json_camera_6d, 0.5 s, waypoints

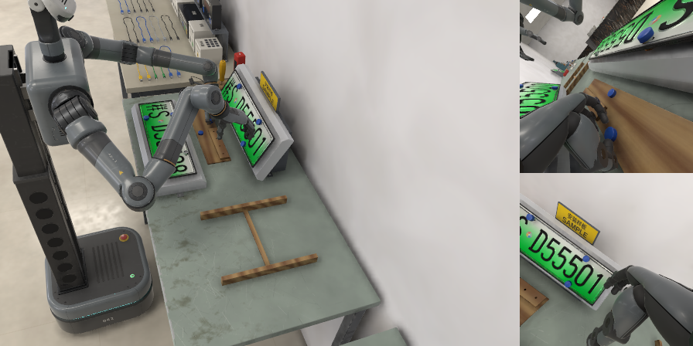R -92 -137 1501, -12 65 75, 92 -21 33, 80, tips 17 -2 124, 28 95 125, 6 95 125, -17 95 121. L -215 -235 1953, 8 76 64, -7 -64 77, 15, tips 17 -24 107, 26 -69 109, 6 -44 75, -13 -40 67. Base. Camera 1209, 9 -72 -69
{"right": {"position": [-0.092, -0.137, 1.501], "rotation": [-0.373, -0.725, 0.578, 0.920, -0.211, 0.329], "gripper": 0.080, "thumb": [0.017, -0.002, 0.124], "index": [0.028, 0.095, 0.125], "middle": [0.006, 0.095, 0.125], "ring": [-0.017, 0.095, 0.121]}, "left": {"position": [-0.215, -0.235, 1.953], "rotation": [-0.995, 0.102, -0.001, -0.066, -0.639, 0.766], "gripper": 0.015, "thumb": [0.017, -0.024, 0.107], "index": [0.026, -0.069, 0.109], "middle": [0.006, -0.044, 0.075], "ring": [-0.013, -0.040, 0.067]}, "base": [0.000, 0.000, 0.000]}

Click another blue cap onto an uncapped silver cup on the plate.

{"right": {"position": [-0.092, -0.136, 1.502], "rotation": [-0.373, -0.727, 0.577, 0.920, -0.207, 0.334], "gripper": 0.081, "thumb": [0.017, -0.001, 0.124], "index": [0.028, 0.095, 0.125], "middle": [0.006, 0.095, 0.125], "ring": [-0.016, 0.095, 0.121]}, "left": {"position": [-0.214, -0.232, 1.956], "rotation": [-0.995, 0.103, 0.000, -0.066, -0.640, 0.766], "gripper": 0.010, "thumb": [0.017, -0.030, 0.107], "index": [0.025, -0.063, 0.109], "middle": [0.006, -0.044, 0.075], "ring": [-0.013, -0.040, 0.067]}, "base": [0.000, 0.000, 0.000]}
